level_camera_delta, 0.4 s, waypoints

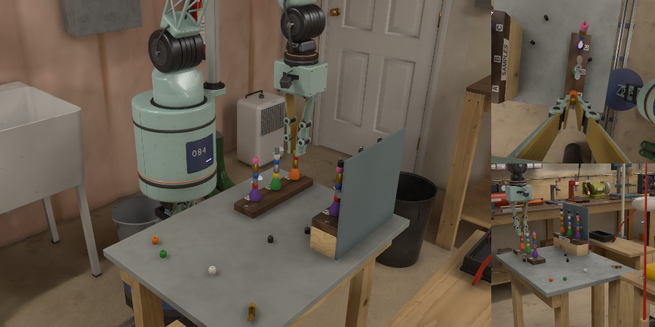R 146 554 1276, 0 100 0, -72 0 69, 14. Camera 682, 0 43 90, 100 -1 0

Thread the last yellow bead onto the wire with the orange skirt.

R500500500500500500515
